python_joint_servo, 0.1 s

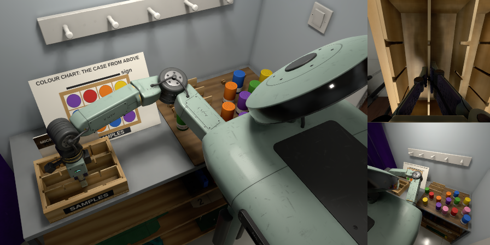R joints -9 109 -90 96 -72 88 15, 500 446 837, 1 0 -100, 100 0 1, 3. Torso joints 545. Base. Camera -128 406 1709, 60 -32 -73, -45 -89 2
arm.servo_j([-0.159, 1.904, -1.566, 1.671, -1.250, 1.544, 0.256])
arm.gripper.move(0.003)
torso.move(0.545)
base.move(0.000, 0.000, 0.000)

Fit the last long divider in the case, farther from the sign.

arm.servo_j([-0.159, 1.903, -1.567, 1.673, -1.250, 1.543, 0.257])
arm.gripper.move(0.017)
